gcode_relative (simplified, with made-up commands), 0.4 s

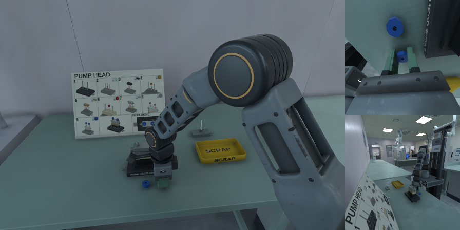R 393 272 21, 0 0 -100, 100 5 0, 24. Base. Camera -86 253 544, 87 -3 -49, -5 -100 -2

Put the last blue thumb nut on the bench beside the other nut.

G91 G1 X0.1 Y0.2 Z-2.9 A0.0 B0.0 C0.0 S38.8
